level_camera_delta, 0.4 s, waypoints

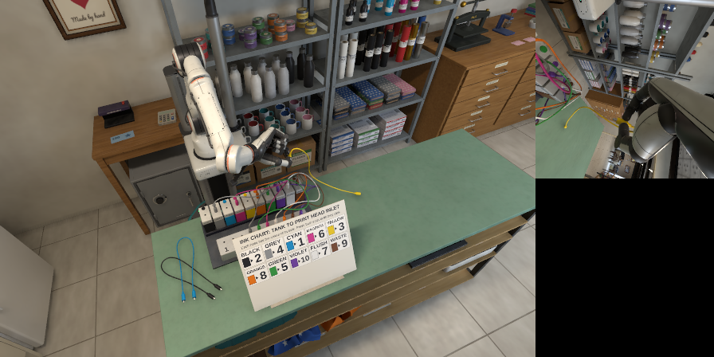R 37 764 827, 86 50 8, -10 1 99, 0, tips 26 53 154, 27 79 156, 9 64 89, -15 61 79, -31 59 73. Base. Camera 1960, -5 73 69, 100 7 0

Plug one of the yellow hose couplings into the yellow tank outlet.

R368575492499496510501t504522488i503479487m500500500r500501499l501500501
